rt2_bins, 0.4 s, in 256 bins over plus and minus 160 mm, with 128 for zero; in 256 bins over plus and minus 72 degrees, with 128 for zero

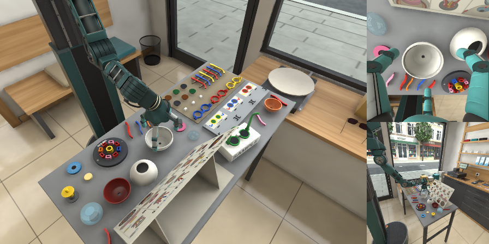R 562 -3 95, 0 -7 -100, -28 -96 6, 129, tips 0 -73 153, 63 37 152, -63 37 152. Base. Camera 1013 -279 759, -49 44 -75, 66 75 1

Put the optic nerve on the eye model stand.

0 121 134 117 133 128 116 31 128 128 128 128 128 128 128 128 128 128 128 128
